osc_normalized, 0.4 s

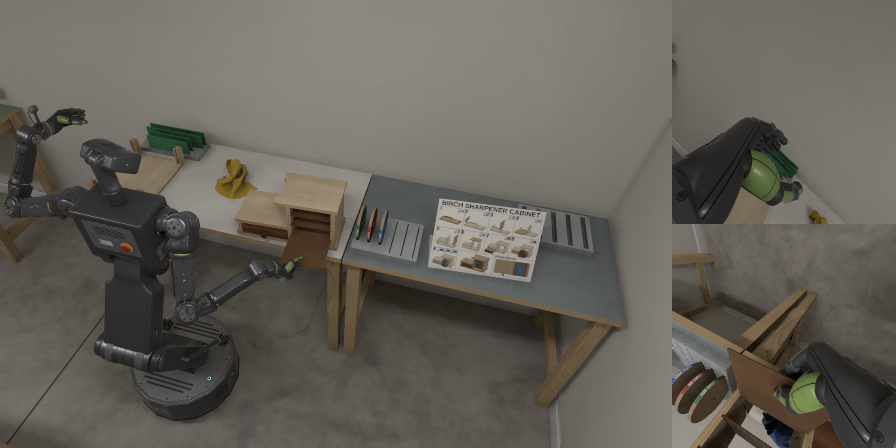R 229 -586 60, 91 -42 2, -4 -13 -99, 0, tips 16 38 124, 21 51 125, 5 50 124, -12 47 121, -27 48 108. L 397 408 460, 67 -69 -26, -72 -70 -2, 60, tips 15 -10 124, 21 -85 126, 4 -84 126, -13 -85 122, -28 -87 109. Base. Camera -916 -1041 1528, 68 18 -71, 27 -96 1

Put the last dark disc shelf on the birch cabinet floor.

[0.334, 0.029, 0.003, 0.001, 0.025, -0.014, 1.00, 0.000, 0.000, 0.000, 0.000, 0.000, 0.000, 0.000, 0.000, 0.000, 0.000, 0.000, 0.000, 0.000, 0.000, 0.000, 0.002, 0.000, -0.001, 0.000, 0.000, 0.000, -0.25, 0.000, 0.000, 0.000, 0.000, 0.000, 0.000, 0.000, 0.000, 0.000, 0.000, 0.000, 0.000, 0.000, 0.000, 0.000, 0.000, 0.000, 0.000]
